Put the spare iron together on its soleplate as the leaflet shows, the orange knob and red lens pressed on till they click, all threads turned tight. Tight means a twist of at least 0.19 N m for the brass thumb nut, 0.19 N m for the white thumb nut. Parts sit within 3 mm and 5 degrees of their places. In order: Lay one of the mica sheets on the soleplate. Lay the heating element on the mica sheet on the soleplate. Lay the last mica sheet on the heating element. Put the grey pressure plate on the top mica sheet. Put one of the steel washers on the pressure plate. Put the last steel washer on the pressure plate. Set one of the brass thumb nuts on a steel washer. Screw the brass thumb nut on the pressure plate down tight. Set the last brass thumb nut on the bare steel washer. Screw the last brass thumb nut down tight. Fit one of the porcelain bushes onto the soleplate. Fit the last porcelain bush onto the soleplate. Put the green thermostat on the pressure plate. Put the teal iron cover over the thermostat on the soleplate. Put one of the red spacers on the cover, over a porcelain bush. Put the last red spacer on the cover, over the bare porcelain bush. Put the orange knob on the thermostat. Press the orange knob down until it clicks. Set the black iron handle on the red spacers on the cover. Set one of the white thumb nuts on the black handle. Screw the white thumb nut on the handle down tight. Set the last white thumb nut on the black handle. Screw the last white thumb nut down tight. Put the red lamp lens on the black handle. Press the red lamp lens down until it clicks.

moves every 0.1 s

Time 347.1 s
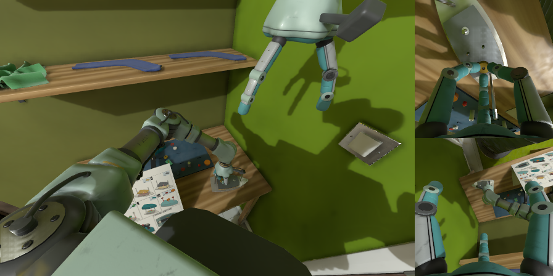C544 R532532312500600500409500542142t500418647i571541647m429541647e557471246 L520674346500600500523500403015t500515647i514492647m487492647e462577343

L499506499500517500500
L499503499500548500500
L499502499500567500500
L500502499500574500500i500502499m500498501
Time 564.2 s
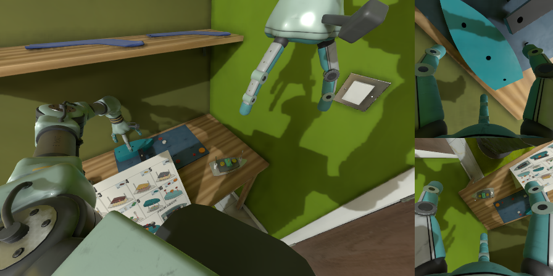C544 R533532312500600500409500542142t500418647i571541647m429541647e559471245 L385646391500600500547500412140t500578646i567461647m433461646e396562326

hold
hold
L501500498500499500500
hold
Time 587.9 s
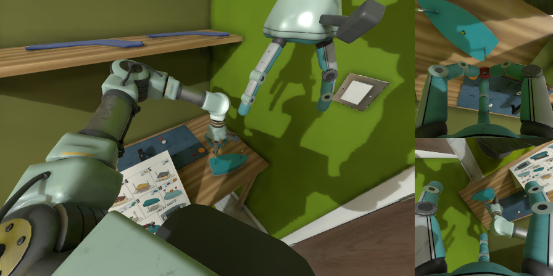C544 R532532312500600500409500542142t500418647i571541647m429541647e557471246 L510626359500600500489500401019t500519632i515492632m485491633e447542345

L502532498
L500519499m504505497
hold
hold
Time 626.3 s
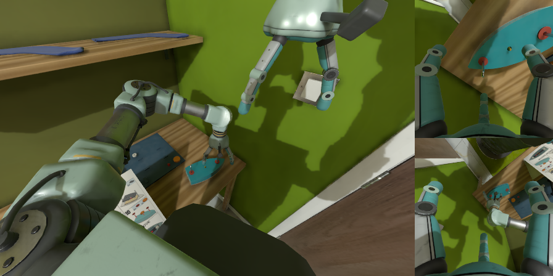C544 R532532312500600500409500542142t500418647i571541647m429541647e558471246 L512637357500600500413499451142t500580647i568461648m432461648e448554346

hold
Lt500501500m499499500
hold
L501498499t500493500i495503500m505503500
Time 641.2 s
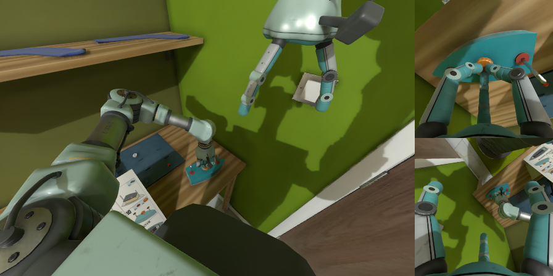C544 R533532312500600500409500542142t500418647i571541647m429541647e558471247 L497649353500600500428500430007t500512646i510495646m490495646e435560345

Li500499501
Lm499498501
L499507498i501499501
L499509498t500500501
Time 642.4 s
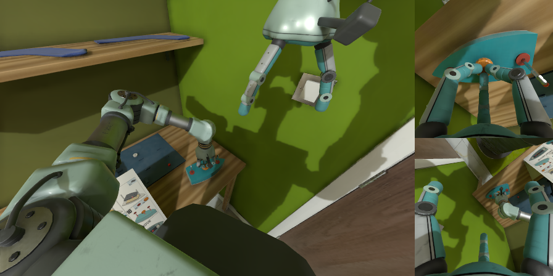C544 R533532313500600500409500542142t500418647i571541647m429541647e558472248 L497649354500600501428501430007t500511646i510494646m490494646e435561346

Lt500497499i495503498m505503498
L501502501500500500500t500493497i491506495m510505495
Lt500491496i489507493m512507493
Li492505495m508505495
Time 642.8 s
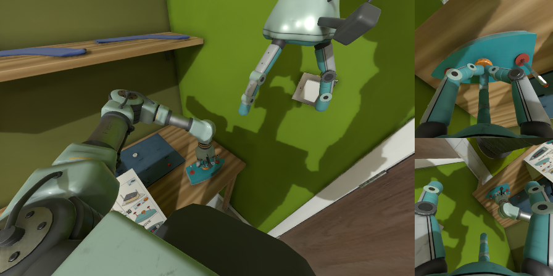C544 R533532313500600500409500542142t500418647i571541647m429541647e558472247 L497649354500600500428500430000t500508644i506497644m494497644e435561345

hold
hold
L498499495t500504503i504497503m496497503
L497497493
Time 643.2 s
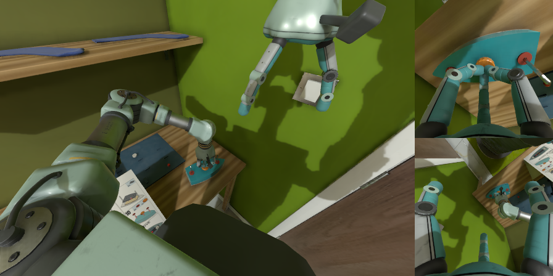C544 R532532312500600500409500542142t500418647i571541647m429541647e558471246 L497649353500600501428501430000t500508644i507496644m493496644e434561344

L497490494
L498482496t500503501i502499501m498499501
L500471498t500501500
L501465498
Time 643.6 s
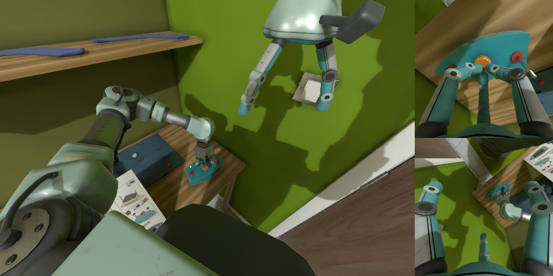C544 R532532312500600500409500542142t500418647i571541647m429541647e558471246 L496644351501600501428501430008t500512647i510494646m490494647e432557344

L501467498
L500475499
L500487499
hold
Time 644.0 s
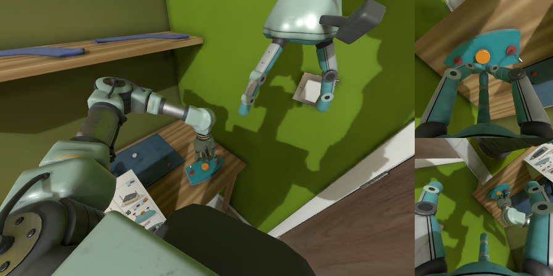C544 R532532312500600500409500542142t500418647i571541647m429541647e558471246 L496634352501600501428501430008t500512647i510494646m490494647e431551344

hold
L501500499
hold
L501501499
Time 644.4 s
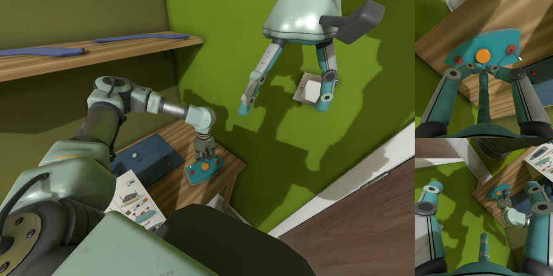C544 R532532312500600500409500542142t500418647i571541647m429541647e558471246 L496634351500600501428501430008t500512647i510494646m490494647e431550343

L501509499
L501519500
L501529500499500501500
L502533501
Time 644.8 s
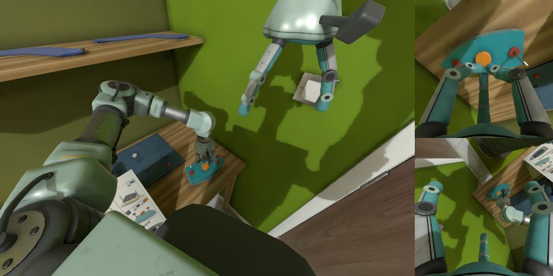C544 R532532312500600500409500542142t500418647i571541647m429541647e558471246 L497640352500600500428500430008t500512647i510494646m490494647e432554344

L502530500
L501523500
L501515499
L500511499
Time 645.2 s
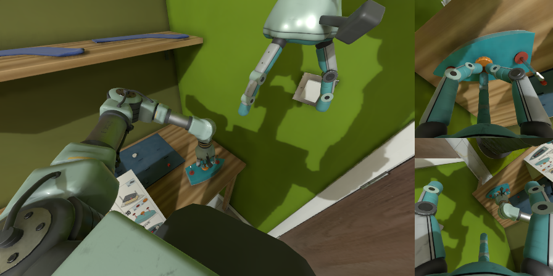C544 R532532312500600500409500542142t500418647i571541647m429541647e558471246 L497648352500600500428499430008t500512647i510494646m490494647e434559344

L500508499
L500507499
L500506499
hold
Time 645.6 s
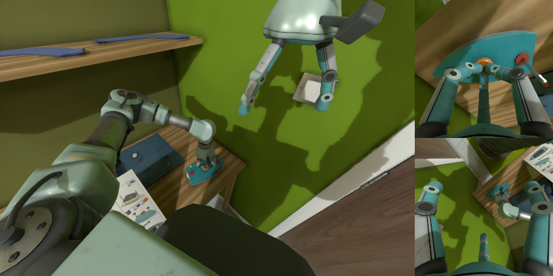C544 R532532312500600500409500542142t500418647i571541647m429541647e558471246 L497649353500600500428500430008t500512646i510494646m490494646e435561345

hold
L500508499
L499510499
L499512499
L499514499i501499501
L499516499t500499501
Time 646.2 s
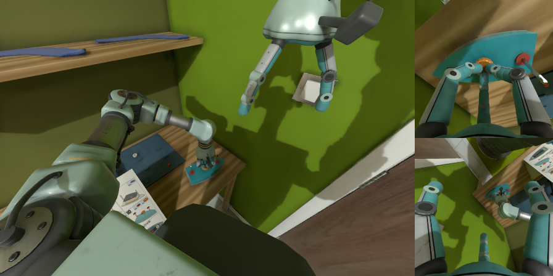C544 R533532313500600500409500542142t500418647i571541647m429541647e558472247 L497649353500600500428500430008t500512646i510494646m490494646e435561345

L499518499
Lm499499501
hold
hold
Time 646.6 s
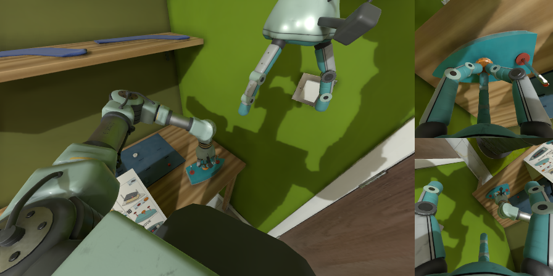C544 R533532313500600500409500542142t500418647i571541647m429541647e558472248 L498649354500600500428500430008t500512646i510494646m490494646e435561346

L498519499
L498520499i502499502m499499502
L498521499
L498522499
L500502501
hold
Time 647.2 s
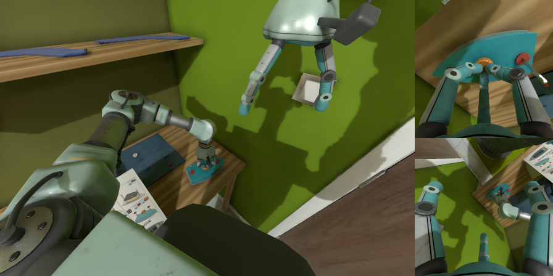C544 R533532313500600500409500542142t500418647i571541647m429541647e558472249 L497649354500600500428500430007t500512647i510494646m490494646e435561346

Lt500499501
hold
L500503498i501497501m498498501
L500502498
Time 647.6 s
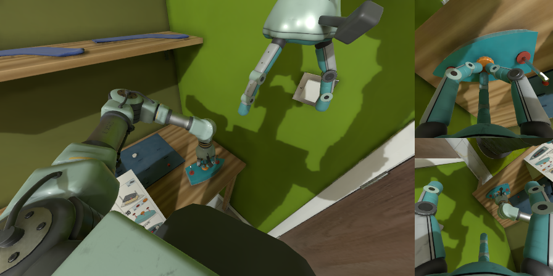C544 R532532312500600500409500542142t500418647i571541647m429541647e558471246 L497648353499600499428499430008t500512648i511494647m490494647e435560345

L500500498
L500493497
R501502499 L500479498t500500499i501499500m498499500
L500465498t500501499i500501499m500500499
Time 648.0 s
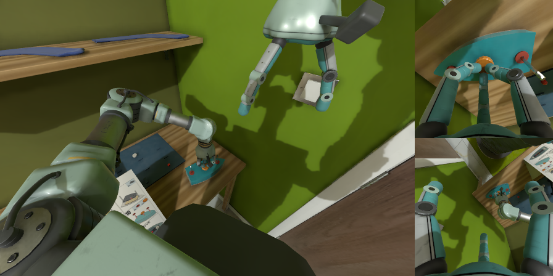C544 R532532312500600500409500542142t500418647i571541647m429541647e558471246 L497646352500600500428499430009t500511647i511493648m489493648e434559344

L500462498i499501499m501501499
L500469497
L500482498
hold
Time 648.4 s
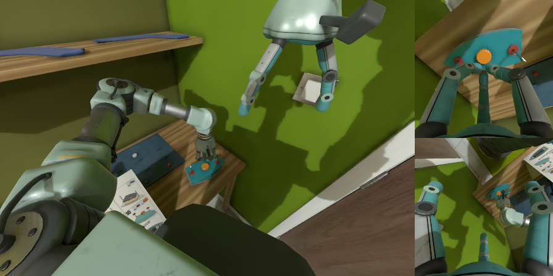C544 R532532312500600500409500542142t500418647i571541647m429541647e558471246 L497635352500600500428500430009t500512647i511493647m489494647e432551344

hold
hold
hold
hold
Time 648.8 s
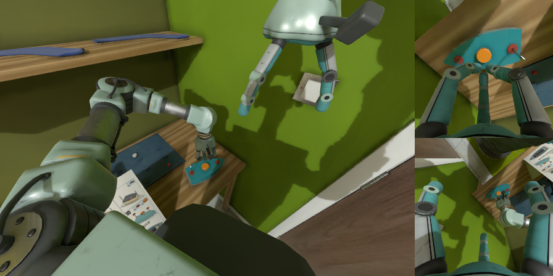C544 R532532312500600500409500542142t500418647i571541647m429541647e558471246 L497634352500600500428500430009t500512647i511493647m490494647e432551344

hold
hold
L501501498
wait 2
L500500498
hold
Lt500502500i502499500m498499500
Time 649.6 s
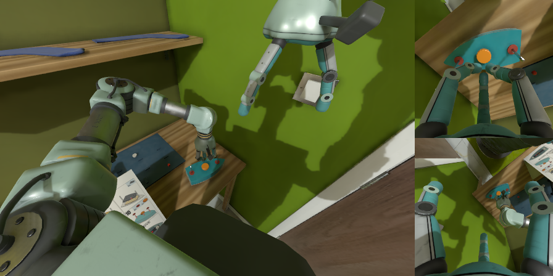C544 R532532312500600500409500542142t500418647i571541647m429541647e558471246 L497634352500600500428500430009t500512647i511493647m490494647e432551344

Lt500509500i510495499m490495499
Li513493501m487493501
Li515492502m485492502
Li517490502m483490502
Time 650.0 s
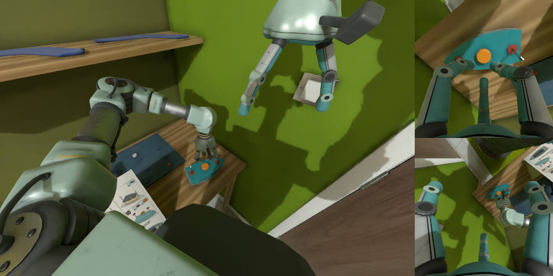C544 R532532312500600500409500542142t500418647i571541647m429541647e558471246 L497634352500600500428500430035t500521647i524486648m476486648e432551344

Li517490501m483490501
Li516490500m484490500
Li516491499m484490499
Li513493498m487492498
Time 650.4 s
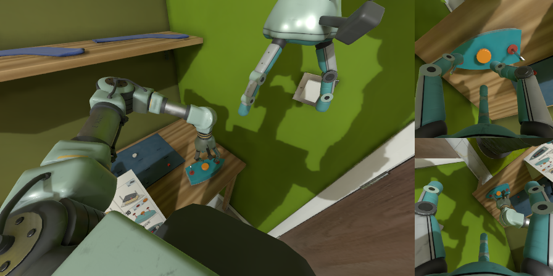C544 R532532312500600500409500542142t500418647i571541647m429541647e558471246 L497634352500600500428500430066t500521647i544475648m456474648e432551344

hold
hold
hold
Lm499500500 B500500501
B500497509
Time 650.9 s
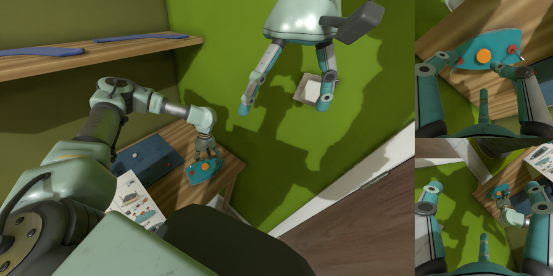C544 R532532312500600500409500542142t500418647i571541647m429541647e558471246 L497634352500600500428500430075t500521647i550471647m450471647e432551344

B501493522
B502488538
B502485552
B503481563
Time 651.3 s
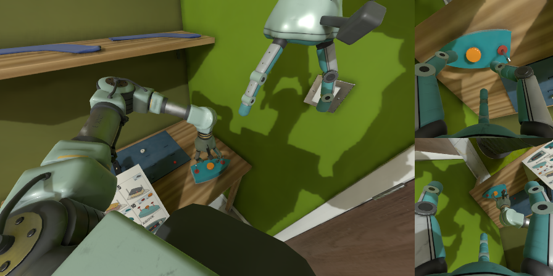C544 R533532312500600500409500542142t500418647i571541647m429541647e559471245 L497634352500600500428500430075t500521647i550471647m450471647e433551344

B504479571
B504477576
B504477578
B504477576
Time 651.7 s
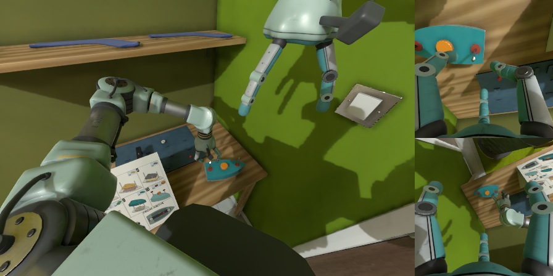C544 R533532312500600500409500542142t500418647i571541647m429541647e558471246 L497634352500600500428500430075t500521647i550471647m450471647e432551344

B504479570
B503482561
B502486549
B501490535
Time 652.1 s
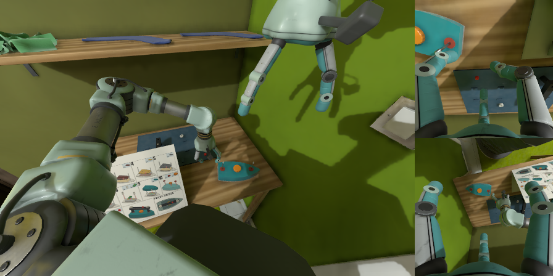C544 R532532312500600500409500542142t500418647i571541647m429541647e557471246 L497634352500600500428500430075t500521647i550471647m450471647e432551344

B501494519
hold
hold
hold
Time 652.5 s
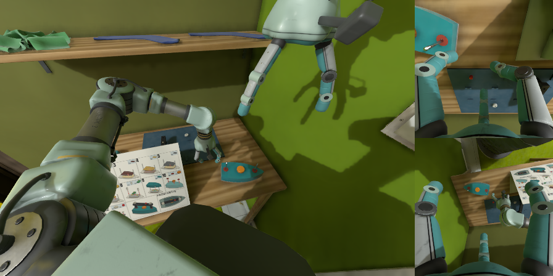C544 R532532312500600500409500542142t500418647i571541647m429541647e558471246 L497634352500600500428500430075t500521647i550471647m450471647e432551344

hold
hold
hold
R501496498e500496503 L501495499e501494500
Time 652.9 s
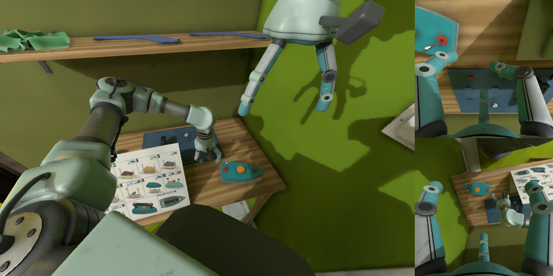C544 R532532312500600500409500542142t500418647i571541647m429541647e558471246 L497634352500600500428500430075t500521647i550471647m450471647e432551344

R501488498e499488504 L500487499e501486500
R500478498e499480503 L500477499e501476500
R500473498e499476503 L500472498e500472500
R500473498e500475504 L500473498e501472500
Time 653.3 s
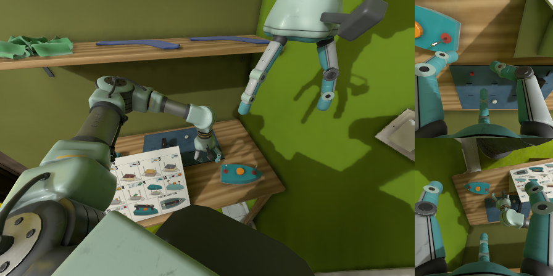C544 R532532312500600500409500542142t500418647i571541647m429541647e558471245 L497633352500600500428500430075t500521647i550471647m450471647e432550344

R501479498e500476504 L501478498e502476500
R501488498e501484504
hold
L500501499
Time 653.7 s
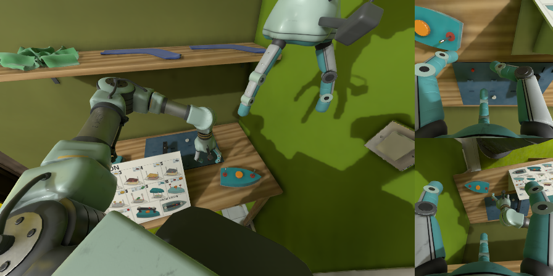C544 R532533312500600500409500542142t500418647i571541647m429541647e558471246 L497635352500600500428500430075t500521647i550471647m450471647e433551344

hold
L500499499
hold
L500499498
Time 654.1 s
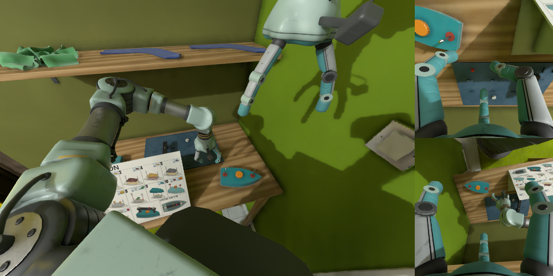C544 R532533312500600500409500542142t500418647i571541647m429541647e558471246 L497635352500600500428500430075t500521647i550471647m450471647e432551344

L500491498
L500480499
L496466501500501500500
L489458505500503500500
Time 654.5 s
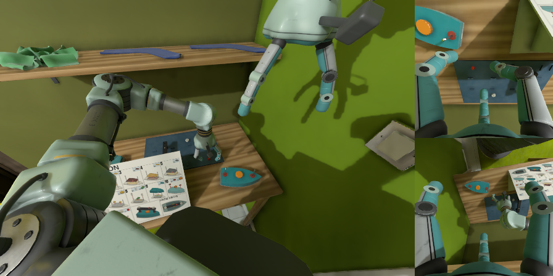C544 R532532312500600500409500542142t500418647i571541647m429541647e558471246 L497629352500600500428500431075t500521647i550471647m450471647e431547343

L473470513500507500500
L457491522500511500500
L444511528500514500500
L440519531500515500500
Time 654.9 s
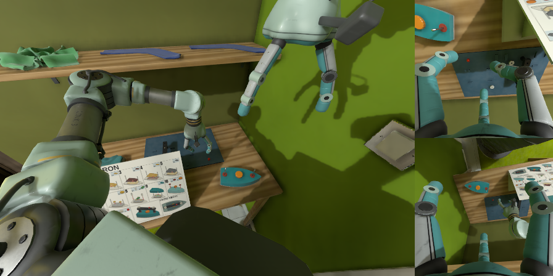C544 R532532312500600500409500542142t500418647i571541647m429541647e558471246 L484623359500600500421500439075t500521647i550471647m450471647e419546340

L440521531500516500500
L440521531500516500500
L441520530501516500500
L441520530501515501500
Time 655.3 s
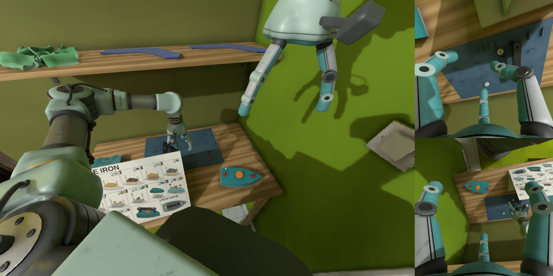C544 R533532312500600500409500542142t500418647i571541647m429541647e559471245 L463630370501600499411500455075t500521647i550471647m450471647e406553333

L441520531501515501500
L441521531501515500500
L445526528501515500500
L452532524501513500500
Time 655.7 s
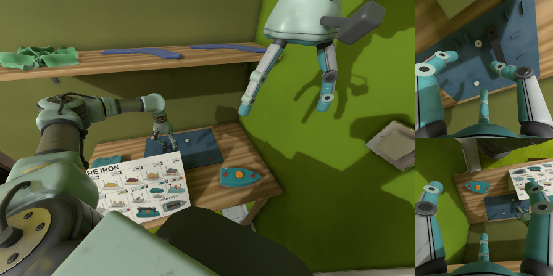C544 R533532312500600500409500542142t500418647i571541647m429541647e559471246 L443637381501600500404500471075t500521647i550471647m450471647e400558329

L468540516500509500500
L483545508500505501500e512518507
L495542502
L499533499
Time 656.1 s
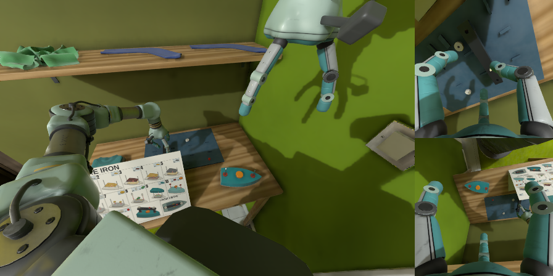C544 R533532312500600500409500542142t500418647i571541647m429541647e559471245 L434651386500600499402500479075t500521647i550471647m450471647e402564330

L500519499501500500500
L500509498
hold
hold
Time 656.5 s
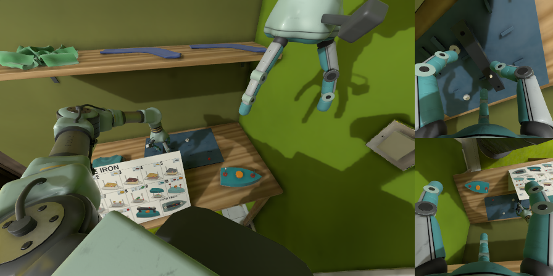C544 R533532312500600500409500542142t500418647i571541647m429541647e559471245 L434656386500600500402500479075t500521647i550471647m450471647e403567330

hold
hold
hold
L501499499
hold
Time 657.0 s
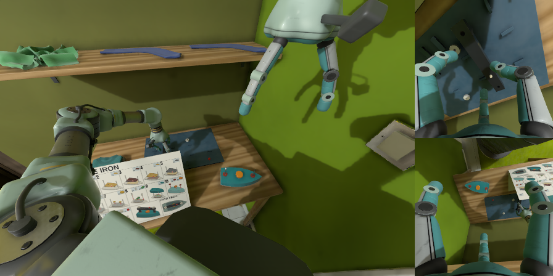C544 R533532312500600500409500542142t500418647i571541647m429541647e559471245 L434656386500600500402500479075t500521647i550471647m450471647e403567330

L501499499
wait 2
L499507499
L497514499
L497520499
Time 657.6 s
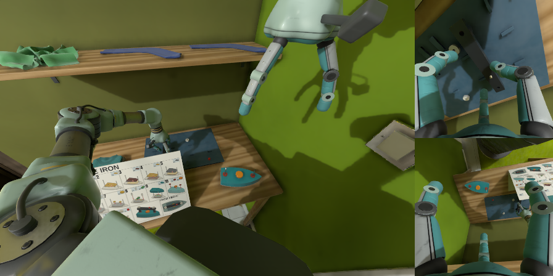C544 R533532312500600500409500542142t500418647i571541647m429541647e559471246 L434658386500600500402500479075t500521647i550471647m450471647e404568331

L499521499
L500518499
L500514498
hold
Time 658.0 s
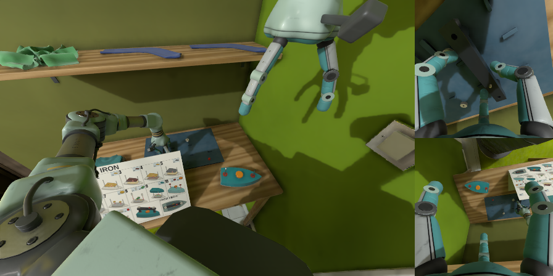C544 R533532312500600500409500542142t500418647i571541647m429541647e559471245 L433665386500600500402500479075t500521647i550471647m450471647e406571331

L501503498
hold
L501500499
hold
Lt500494501i491505500m508505500
Lt500493501i489506500m511506500
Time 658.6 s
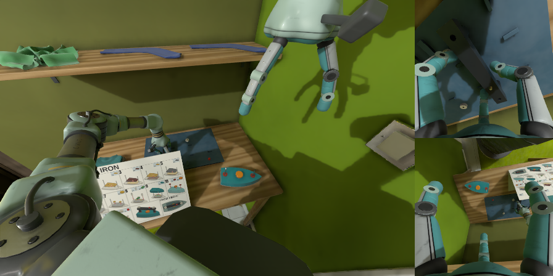C544 R533532312500600500409500542142t500418647i571541647m429541647e559471245 L433665386500600500402500479072t500520647i548472647m451472647e406572331

Lt500491500
Lt500489497
Lt500487496i495503500m505503500
Lt500486495i494505500m507506500
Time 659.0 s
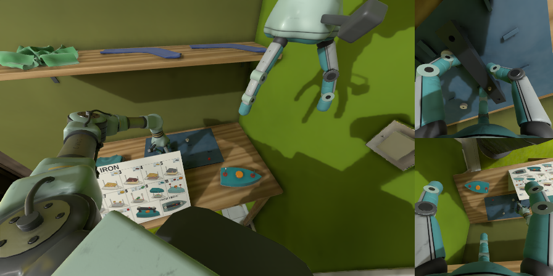C544 R533532312500600500409500542142t500418647i571541647m429541647e559471245 L433665386500600500402500479057t500512647i541474647m459474647e406572331

Lt500486493i492509499m508509499
Lt500485493i492512499m507512499
Li494514499m506514499
Lt500486493
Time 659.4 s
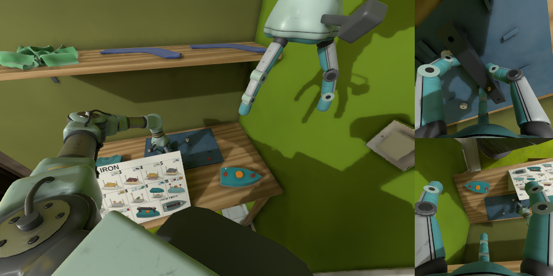C544 R533532312500600500409500542142t500418647i571541647m429541647e559471245 L433665386500600500402500479055t500511648i540475647m459474647e406572331

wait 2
L500499499
L500497499
L500492499
L501487498
L501482498
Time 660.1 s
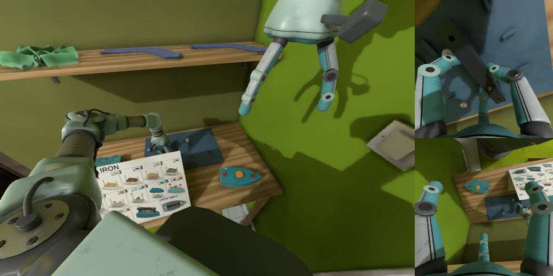C544 R533532312500600500409500542142t500418647i571541647m429541647e559471245 L433663386500600500402500479055t500512648i540475647m459475647e405571331

L500479498
L500477499
L500479499
L501486499
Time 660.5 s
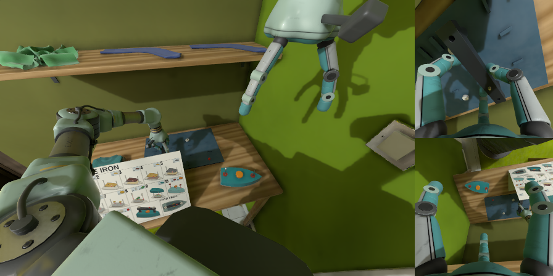C544 R533532312500600500409500542142t500418647i571541647m429541647e559471245 L433656386500600500402500479055t500512648i540475647m459475647e403567330

hold
hold
hold
L501488498500501500500
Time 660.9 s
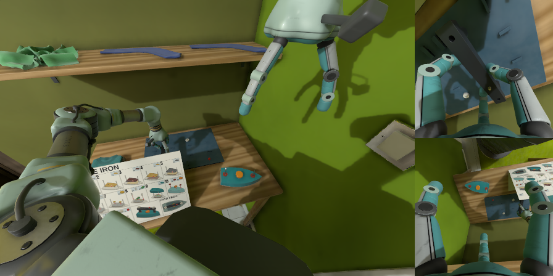C544 R533532312500600500409500542142t500418647i571541647m429541647e559471245 L433654386500600500402500479055t500512648i540475647m459475647e402566330

L504477497500502500500
L520470491501510500500
L539473484500519500500e506485506
L557477479500527500500
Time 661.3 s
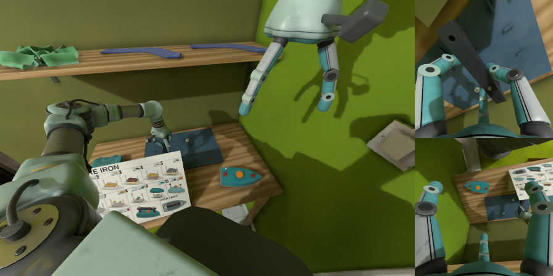C544 R533532312500600500409500542142t500418647i571541647m429541647e559471245 L441645383500600500400500493055t500512648i540475647m459475647e401562330

L566481477500531500500
L570482475500533500500
L570483475500534500500
L569483474500534500500
